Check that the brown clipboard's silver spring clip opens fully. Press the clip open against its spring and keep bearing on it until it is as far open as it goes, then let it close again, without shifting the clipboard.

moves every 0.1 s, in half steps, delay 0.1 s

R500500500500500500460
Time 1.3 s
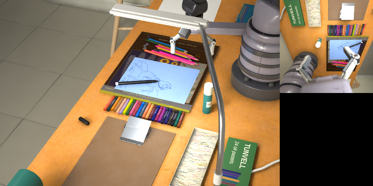C540 R531685516500600500401500512092

R490512497496502498460
R472530494489504496460
R452554487482506493460
R437572483476510496460
R427582481476514498460
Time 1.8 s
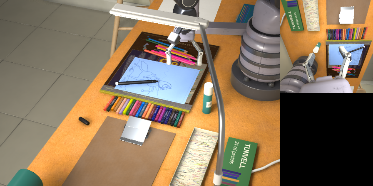C540 R524693513504600491401505515068

R423586481477516503460
R424586480482516506460
R425586482486518508460
R430580481490518510465
R434574483495518509500
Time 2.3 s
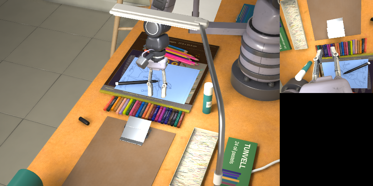C540 R505715508497596473404505528022

R445560484499514508500
R457544487500512507500
R474526492
hold
R499502498
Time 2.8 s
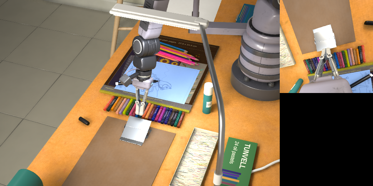C540 R493727505489596473407500538000

hold
hold
R499500498
R498508494
R497516487
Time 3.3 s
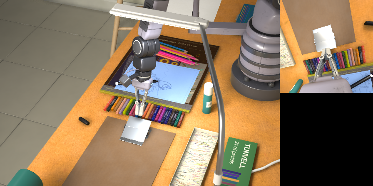C540 R493727505489596473407500538000

R499520488
R501518494
R502516499
R501514502
R502518503
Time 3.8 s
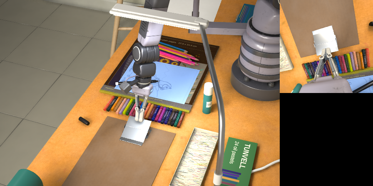C540 R493731503489595472407500538000

R502524503502500499500
R505530504
R505532504
R505532504
R507532502
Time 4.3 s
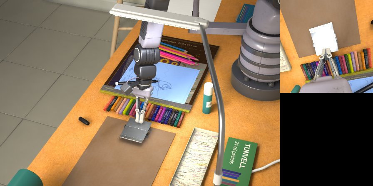C540 R493734503488595473407499538000

R507532502
R507532502
hold
hold
R506524501
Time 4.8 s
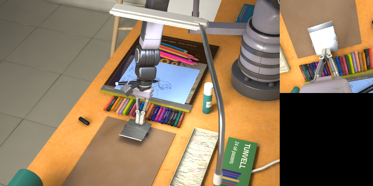C540 R493735503487595472407499538000

R504518499
R503510498
R500502497
R500500497
R499500496
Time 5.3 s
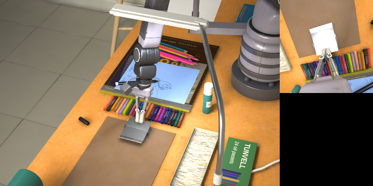C540 R493733503488596473407499538000

R499500496
R498498497
R498490497
R499478498500500500540
R507470502500500500540
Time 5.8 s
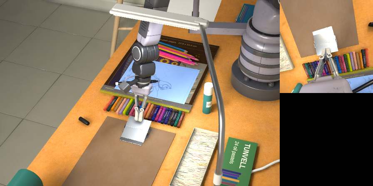C540 R493730502489596473407500538000

R515466503500502500540
R529458508500500500540
R540452512500500500540
R547446515500500500540
R551444514500500500540
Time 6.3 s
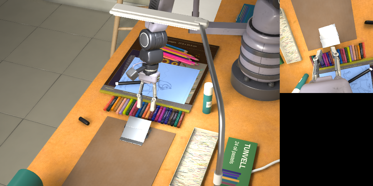C540 R499720504489596473408500538032

R545450513500500500540
R536460510500500500540
R520478507500500500538
hold
hold
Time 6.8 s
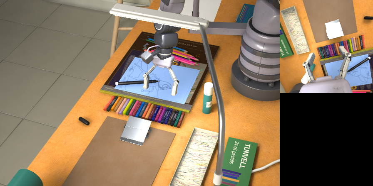C540 R508710507488596473407499538076

hold
hold
hold
hold
hold
